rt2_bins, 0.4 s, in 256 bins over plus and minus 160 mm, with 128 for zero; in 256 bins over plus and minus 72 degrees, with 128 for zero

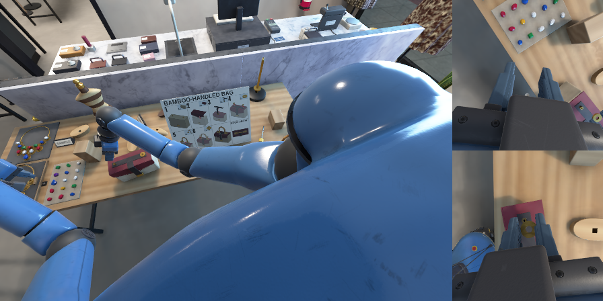R 644 144 1035, 15 49 -86, 96 -27 1, 22. L 654 380 1122, 35 10 -93, 39 -92 5, 36. Base. Head -39 61. Camera 82 -40 1658, 38 -31 -87, -63 -78 0

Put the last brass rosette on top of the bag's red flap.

0 126 133 126 129 128 129 255 128 128 128 128 128 128 158 128 128 128 128 128
